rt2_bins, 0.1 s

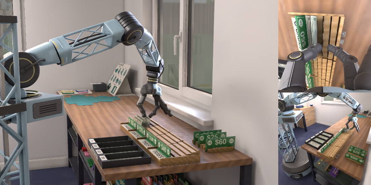R 872 -27 95, -11 9 -99, 79 -59 -15, 13, tips 0 -19 176, 30 125 157, 0 17 178, -30 125 157. Base. Camera -819 -1223 539, 79 59 -15, 60 -80 0

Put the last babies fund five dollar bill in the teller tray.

0 128 128 126 128 128 128 234 128 128 128 128 128 128 128 128 128 128 128 128 128 128 128
